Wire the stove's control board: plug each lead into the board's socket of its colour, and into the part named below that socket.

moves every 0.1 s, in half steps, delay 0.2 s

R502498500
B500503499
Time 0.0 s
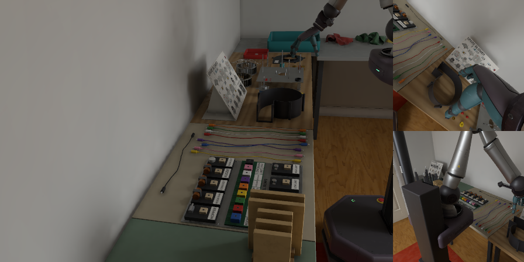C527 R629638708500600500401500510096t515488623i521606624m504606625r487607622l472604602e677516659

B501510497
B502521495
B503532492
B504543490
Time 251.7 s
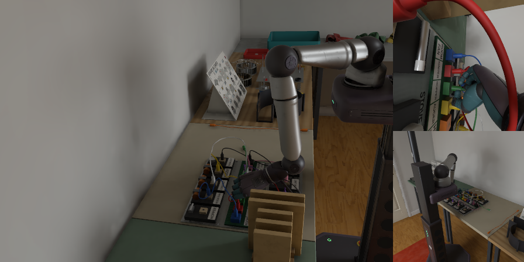C527 R525710526452571552420490441005t518533606i518563608m506544575r490540566l478539559e561588529

R503500503i500495500
Ri500495500
Ri501495500
Rt500503499i500497498
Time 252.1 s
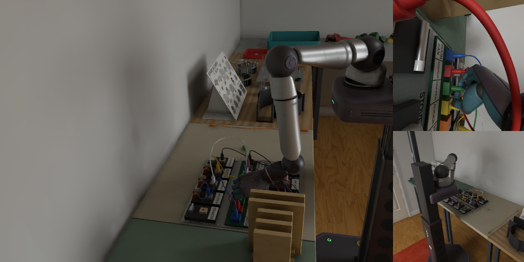C527 R525710526452571552420490441006t518530606i518559608m506544574r490540566l478539559e561588529

Rt501513495i502490493m500500498r500501498l501500499
Rt502522489i504482486m500500497r500500497l501500497
Rt504526484i506476481m500500497
Rt504526484m500500497r500500497
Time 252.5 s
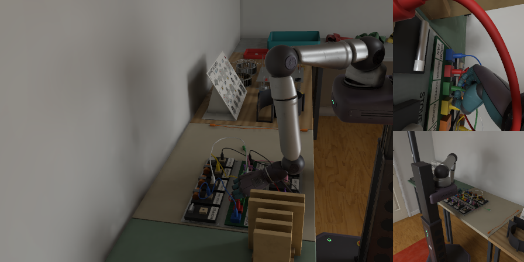C527 R525710527452571552420490441003t518532605i518557608m506544573r490540565l479539559e561588529

Rt503526483i506475480m500500497r500500497l500500498
Rt503526482i506474479m500500497l500501498
R498502500503500495500m500500497r500500497l501501498
R498502499506500490500t503526482m500500497l500501498
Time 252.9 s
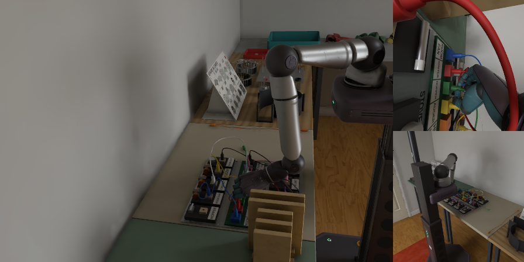C527 R526710527452571552420490441002t518534606i518558609m506544569r490540561l479540555e561587529

R500506498i506473478m500500497r500501497l500501498e496496509
R500512500e496508507
R500516500t504526481m500501497l500501498e497516503
R500520502r499501499e499520496
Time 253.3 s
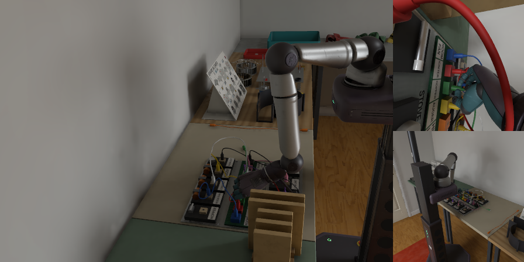C527 R526710526455572554420495441001t518535606i518558609m506544565r490541558l479541553e561586530

R502518501504500501500
hold
R500516502501500498500i507472478r500501499
R500514502496500493500
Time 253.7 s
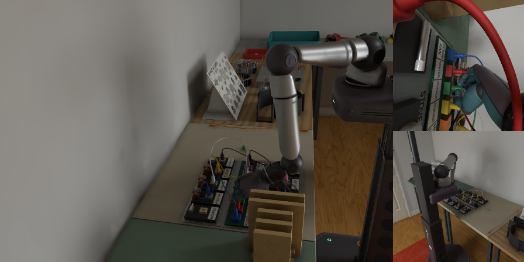C527 R526711526455571554420494441001t516535606i518558609m506545563r490541557l478542551e560587530

R500510502499500494500
R500504502501500498500
R500502502504500501500
R500500502
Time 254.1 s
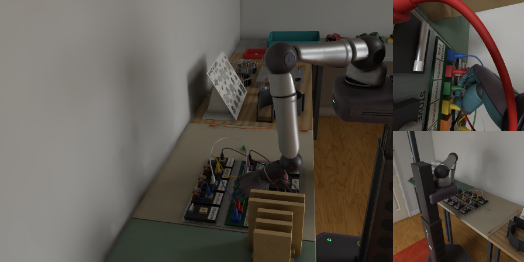C527 R526711526456573552420494441001t516535606i518558609m506545563r490542556l478542551e560586531

hold
hold
Rt505526481i507473478r500501499
Rt504522485i506476482m500500501r500500501l500500501
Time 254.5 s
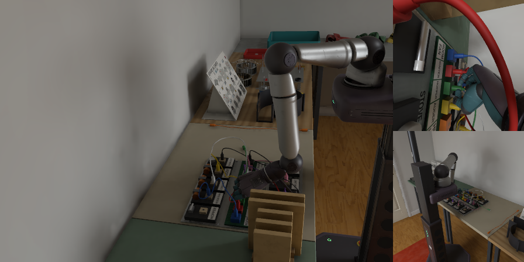C527 R526711526456572553420495441001t517535606i518558609m506545563r490542556l478542551e560586531

Rt502509494i502490492m500499505r500498503l501499504
Rt501497500i500505497m500501508r500498505l501498507
R502502500t500492500i499509498m500499509r500498508l500498504
R502502500t500491501i499510499
Ri499509501m500499504l500500502
Rt500498500i499506500r500500502
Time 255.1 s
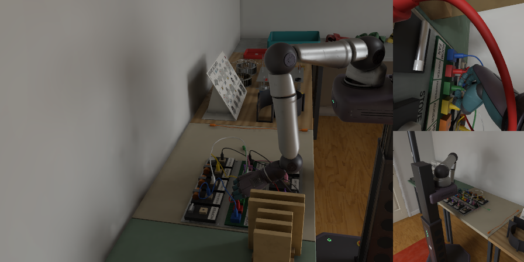C527 R525711526456572553420495441005t517532606i518561607m506544570r490540561l479540557e560586531

Rm500500503r500501502
R505486497t500501499r500501502l500500501
R510464491t500501500i500500501
R515436488496512499500i500499501l500499501
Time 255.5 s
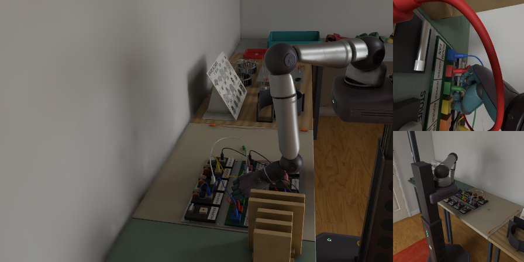C527 R526711526456572554420495441015t517526607i517570607m506543573r490540565l479540558e560586531

R522416488489528497500
R527402499480554495500i500497500m500500499r500500499
R528392513471576493500
R531392540464592497500
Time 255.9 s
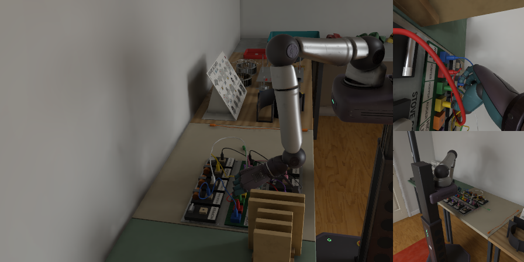C527 R528702525460574554416494446014t517527607i517569608m506543575r490541567l478539560e562578531

R529398567461600502500
R528414594463602507500i500499500
R523432616464602511500
R520452627467602517500e509452601
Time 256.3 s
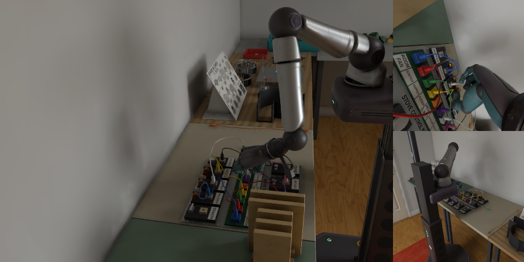C527 R534684530488585551401490494013t517527607i517567608m506543574r490541566l478539560e565560540

R515466632470602520500
R515474632475602523500
R515478630477602524500
R517484630482602527500
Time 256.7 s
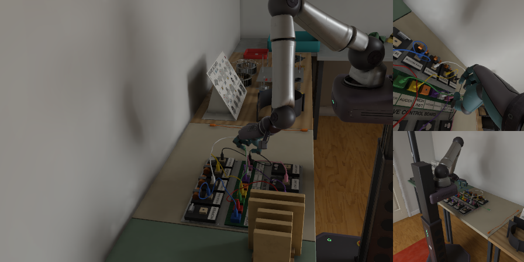C527 R538675550507594533417487555013t517527607i517567608m506543574r490541566l478539560e567550557

R517488630487602528500
R517500630491602529500
R517512630493602529500
R516532628497604528500
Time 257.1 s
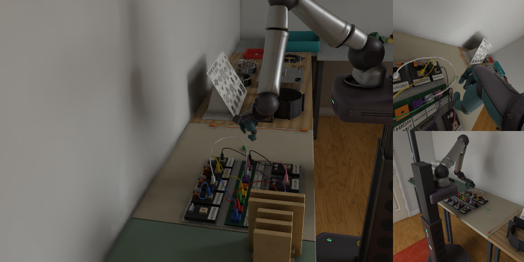C527 R540672571506598516467487594013t517527607i517567608m506543574r490541566l478539560e569546571

R517550622501604527500
R514572612505604526500
R509588601507604527500
R508598589510604524500
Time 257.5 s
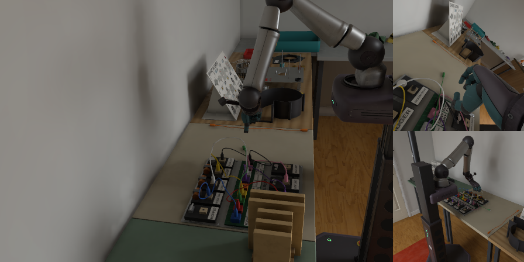C527 R542677593498599512531489594013t517527607i517567608m506543574r490541566l478539560e569550584

R505602575512602524500
R505598561513594519500
R502590549515586517500
R502582541514576513500
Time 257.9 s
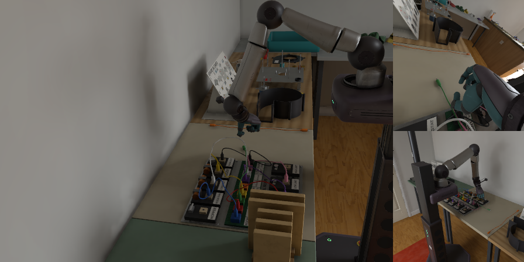C527 R543693610493598521582494557013t517527607i517567608m506543574r490541566l478539560e564567594

R501576535513564509500
R500556525510544506500
R501530512
hold
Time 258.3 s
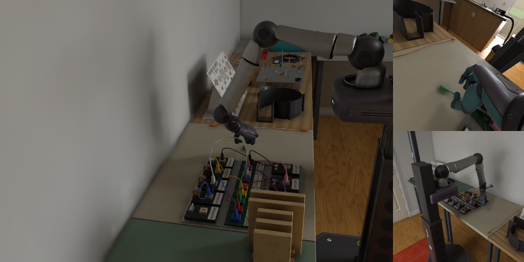C527 R543708618498595532599499511013t517527607i517567608m506543574r490541566l478539560e562586601

hold
hold
R502520516498494500500
R503538528498490500500
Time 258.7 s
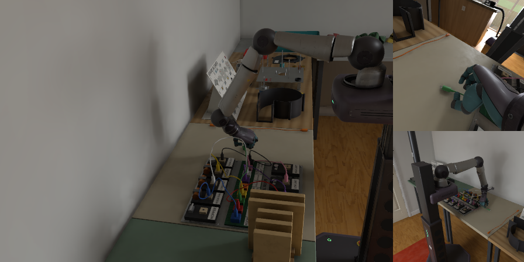C527 R543712620500594534600500501013t517527607i517567608m506543574r490541566l478539560e562591602

R505548536500488500500
R504540530500488502500
R501530520
R502522510
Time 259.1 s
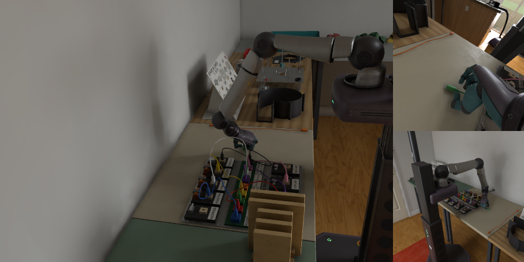C527 R543718624499594534600500505013t517527607i517567608m506543574r490541566l478539560e562595603

hold
R502506500
hold
hold
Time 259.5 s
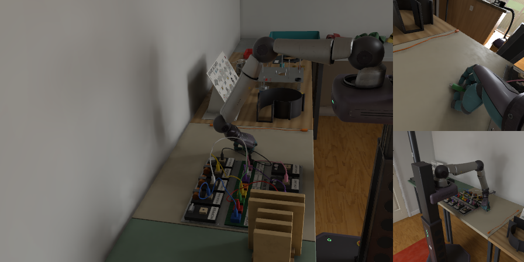C527 R544722626497594534600500509013t517527606i517567608m506543574r490541566l478539560e562599603

Rt500502500i500498500
Rt500504500i500495500
Ri501495500
Rt500504500i501495500
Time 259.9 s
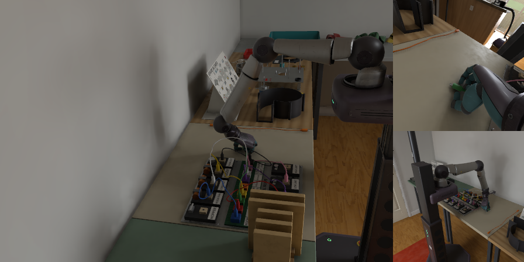C527 R543722626497594534600501509012t517528606i517566608m506543574r490541566l478539560e562599603

Ri501495500
Ri500495500
Rt500497500i500495500
Rt500499500i500499500
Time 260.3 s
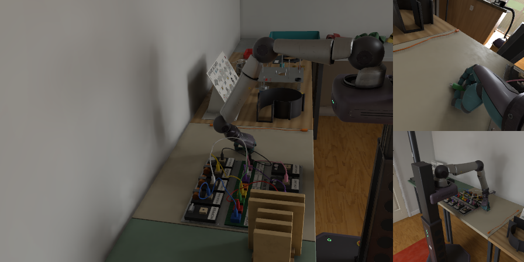C527 R543722626496594534600501509005t518532606i518560608m506543574r490541566l478539560e562599603

Rt500503498i500498498m500500498r500500499l501500499
Rt501508497i501496497m500500497r500500497l501500497
Ri501495497m500500497
Rm500500497r500500497
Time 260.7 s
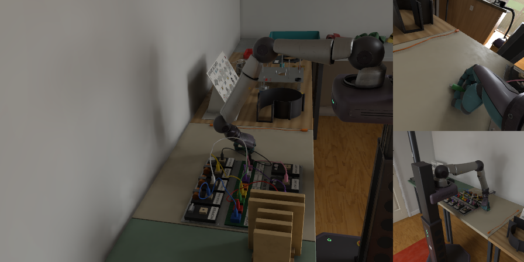C527 R543722626497594534600501509005t518531606i518558608m506543574r490541566l478539559e562599603

R502498500t500502500i501497500m500500497r500500497l501501497
Rm500500497
R502496500i500497499m500500497r500500497
R499482494i500496498m500500497r500500497l500501498
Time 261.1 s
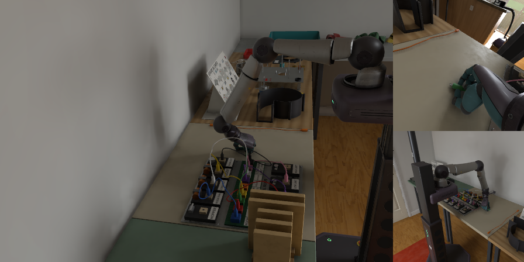C527 R543722626497594534600501509002t518534605i519558607m506543570r490541562l479539556e562599603

R495462487r500501498
R490440478498494500500
R489426472498488500500e496430484
R487412466495468503500e500400475
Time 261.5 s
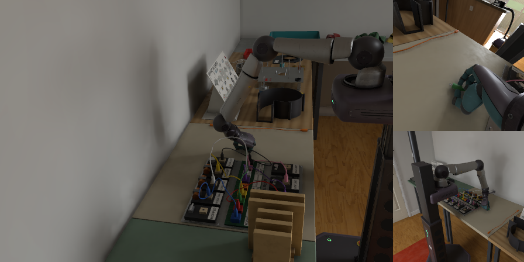C527 R543720625496594534600501509002t518534606i518558608m507543566r490541559l479540553e562597603

R484400461491444506500
R480390454485420508500m500501499r499501499
R478384446481404507500t500503498i501495497m500501498r499501498l500501499
R474384440478394504500t500504498i501494497
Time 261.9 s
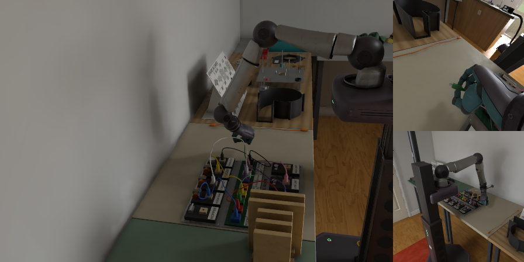C527 R540706620489595530597503525002t518534606i518558608m507543566r491541559l479541553e562580599

R471386435479392499500t500505497m500501498r500501498l500501499
R467394428480390493500t500506497i502493496l500500499
R464404423481390490500i502492496
R458418416484390486500i501493496
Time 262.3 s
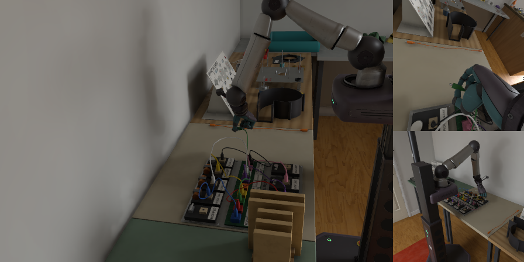C527 R535686609475597506565512575002t518534606i518558608m507544564r490542557l478542552e570555595

R454430409487390483500t500503499i500495498m500500499
R448448400492390477500t500501500i500497499m500499500
R444462393496388476500m500500501r500500501l500500501
R440478387504388474500t500501499i501496498
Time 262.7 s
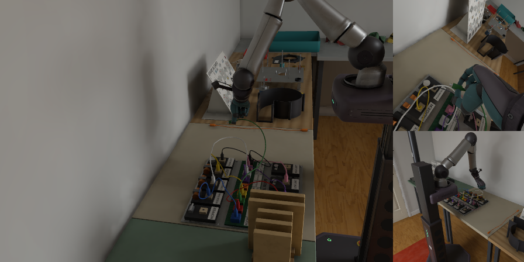C527 R528670593487598483506518598002t518534606i518558608m507545563r490543556l478542551e580541594

R441488383510388475500m500500502
R440496379519388479500
R439502375526388481500t500502499
R438508369532390488500t500503498i501495497
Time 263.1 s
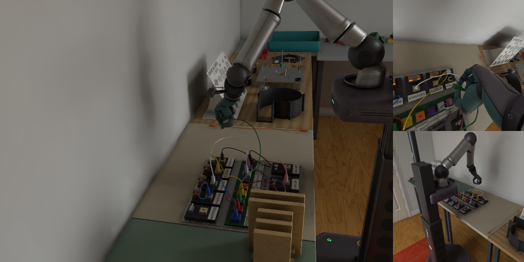C527 R518665574515598484446522581003t518534606i519558608m506545564r490543557l478542552e578543593

R437512365538390494500i501494497m500500499r500500499
R436524362542394504500t500504498m500500498l501500499
R435538360545396513500t500505497i501493496
R439564365545400524500t500506497i501492496
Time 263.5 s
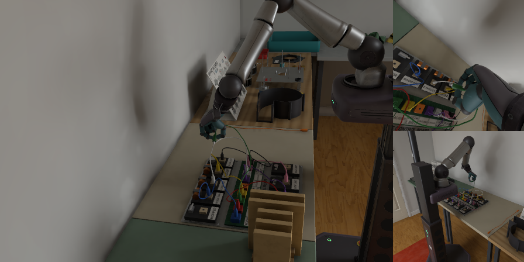C527 R507666552525596516408518534002t518534606i519558608m506545565r490543557l478542552e568550582

R446586378541404531500
R459606403536412536500
R472614431531420540500t501506497
R483614457523430540500r499501499e473614457
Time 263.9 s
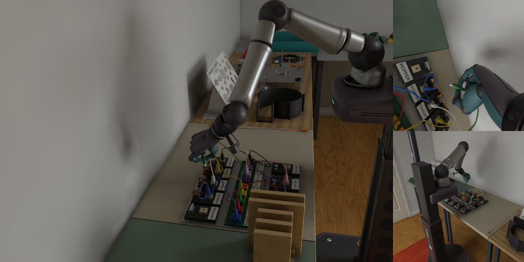C527 R494676530495587549403507477002t517534606i518557608m507545563r490542557l479542551e560562562

R494606475515440535500
R499594488509458527500
R503580495
R502554500500492506500t500505498i501493496
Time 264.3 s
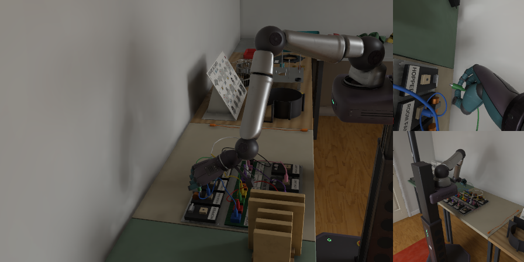C527 R488695520454573551422494438002t518534606i518557608m507545563r490543556l478542551e556580551

R502526501t500503499i501495498m500501499
Rt500501499i501497498m500501500
R503500503m500500501r500499501l500500501
Rm500499502
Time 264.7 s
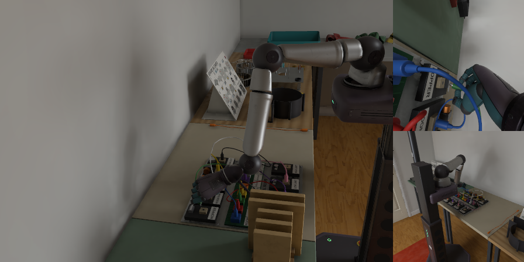C527 R488705518445569547429491430002t518534606i518557608m507545563r489543556l478542551e554591550

hold
hold
hold
R510504499
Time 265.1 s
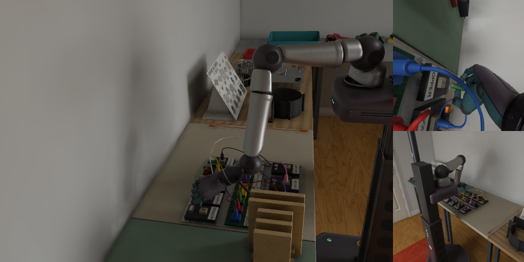C527 R488706519445569547429490430002t518534606i519558608m507544564r490542557l478542552e554591550

R516512498
R517518496
R513518495
R509512494
R508504492
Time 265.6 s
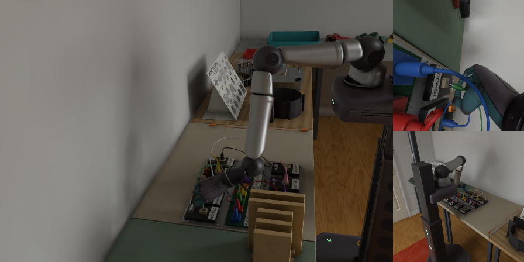C527 R490708518445569547429490430002t518534606i519558608m507544564r490542557l478542552e554593550

R512500489
R513498486t500502499i500495498
R512498491i501494497
R507498496t501505498i501493497m500501499r500501499l500500499
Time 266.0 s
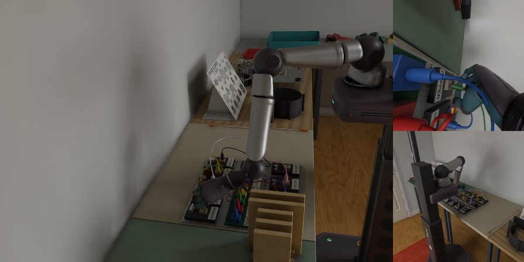C527 R491709516445569547429490430002t518534606i519558608m507544564r490542557l478542552e554594548

Ri501492497
Rt501507497i501492496
Ri502491496m500500499
Rt501508497
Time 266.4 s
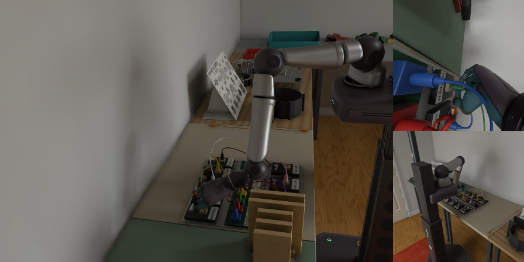C527 R492709515445569547429490430003t517534606i518557608m506545564r490543556l478542551e555594547

Rt502515492i503485491m500499501r500500501l501500501
R502500500t504524484i505477483
Rt504527482i505475480m500500501
R504502499m500501499r500500499
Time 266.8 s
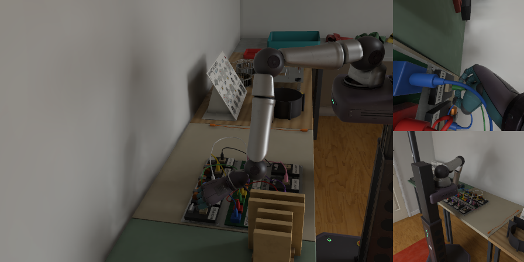C527 R492709515445569547429490430002t517534606i519557608m507545564r490543557l478542551e555594547

R504508499t505526482l500500499
R502516501t505526481
R502522501500498502500i506474480
R504522501503498505500e501530496
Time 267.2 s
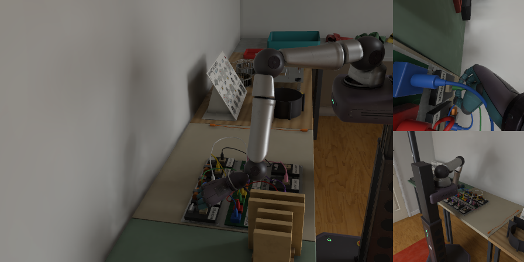C527 R492710515445569547429490430001t516535606i519557608m507545563r490543556l478542551e555594547

R504520499502500501500e500526500
R504514501495500495500e495510512
R502512501494500491500
R504512501497500497500
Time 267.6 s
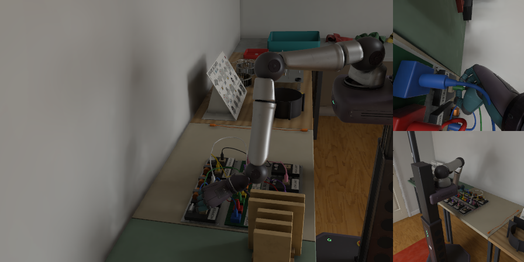C527 R492711515443567547429490430001t515535606i518558608m507545563r490543556l478542551e555597547

R504510501502500501500
R504504501
R504502501
R504498501
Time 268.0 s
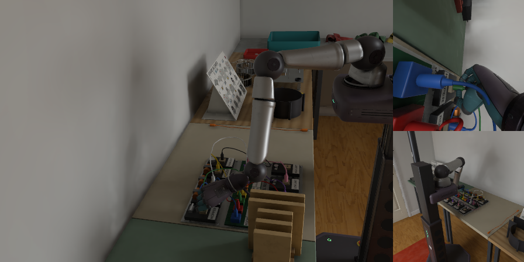C527 R492711515444569546429490430001t515535606i518558608m507545563r490543556l478542551e554597548

hold
hold
hold
Rt506525483i506475481
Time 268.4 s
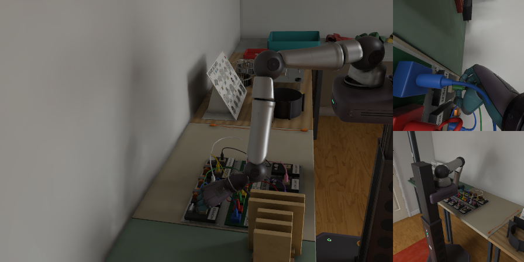C527 R492711515444569546429490430001t516535606i518557609m507545563r490543556l478542551e555596548

Rt504516492i503485489m500499504r500498502l501499502
Rt502501499i500500497m500500506r500498506l501498505
Rt502493500i499509499m500499510
Rt501491501i498510499m500499508r500499505l500499504
Rt501490502i498509500m500498506r500500504
Rt500496500i499503500m499500505r500500504l500500502
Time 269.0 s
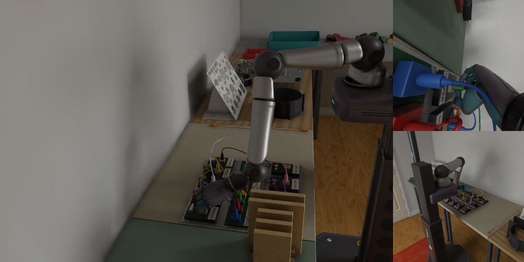C527 R492711515444569546429490430004t517534606i518560607m507545568r490541561l478540555e555596548

R499500504t500500499m499500504r500500505
R502492501m499501504r500500505l501500502
R508470498i500499500m500501503r500500505
R516444496r500500503
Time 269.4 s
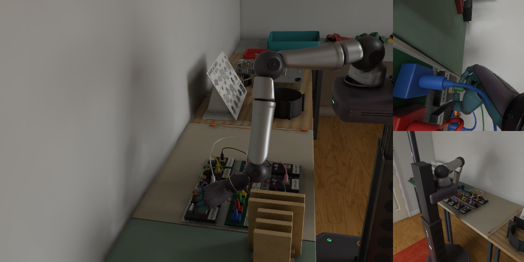C527 R492711515444569546429490430015t517526607i517568607m506543574r490540565l478539558e555596547

R526422496500502498500m500500499r500500499l500500501
R535406501497508497500m500500498e507412513
R542394518494520493500e512400524
R547390546491534490500r500500498
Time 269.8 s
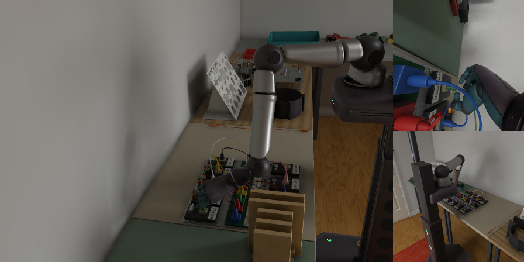C527 R494704514445569546429490430013t517527606i517567607m506544577r490540569l479539559e555589548

R550392584488544486500
R551404619485550483500
R548424649481554484500e533404595
R543446669480558485500e533424605
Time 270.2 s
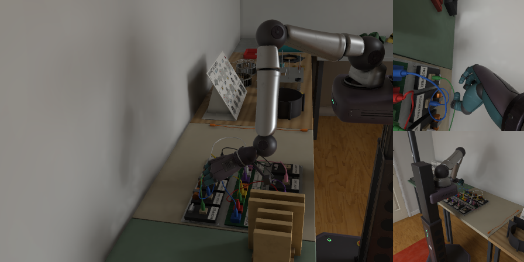C527 R502686520456574551418491443013t517527606i517567607m506544575r490540567l478539560e558570553

R538466680478562487500e535442611
R533478686475566490500e538454608
R531488686473568492500e540464607
R529494687472570495500e543472605
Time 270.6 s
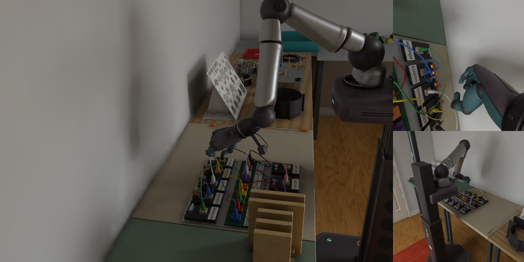C527 R511675548481583552404494474013t517527606i517567607m506544575r490540566l478539560e564555571

R527500687470572497500e545480602
R525504688471574501500e548488597
R523504688473574507500e549494595
R525504686474574511500e550500590
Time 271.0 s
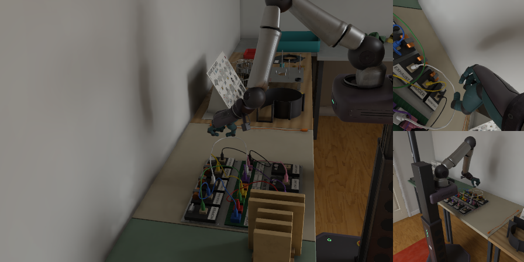C527 R516675580504592540401497516013t517527606i517567607m506544575r490540566l478539560e571550590

R525504686475574515500e549506587
R524508684475574517500e547514581
R522510684480574518500e545522577
R520514683483572521500
